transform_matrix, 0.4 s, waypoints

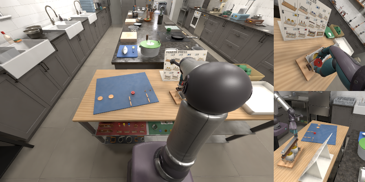R 528 -191 1040, 0 1 -100, 62 -79 -1, 27, tips 16 26 124, 24 67 126, 6 68 126, -10 42 56, -22 41 52. Base. Head 0 48. Camera 21 153 1511, 67 0 -74, 0 -100 0
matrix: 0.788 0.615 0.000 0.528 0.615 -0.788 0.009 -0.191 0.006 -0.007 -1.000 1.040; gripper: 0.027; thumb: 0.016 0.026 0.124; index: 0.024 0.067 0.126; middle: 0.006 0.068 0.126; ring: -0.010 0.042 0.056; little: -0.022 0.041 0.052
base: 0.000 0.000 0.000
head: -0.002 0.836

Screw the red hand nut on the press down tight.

matrix: 0.962 -0.272 0.004 0.528 -0.272 -0.962 0.000 -0.191 0.004 -0.001 -1.000 1.040; gripper: 0.012; thumb: 0.017 0.037 0.121; index: 0.023 0.059 0.123; middle: 0.005 0.058 0.123; ring: -0.010 0.043 0.056; little: -0.022 0.042 0.051
base: 0.000 -0.001 0.000
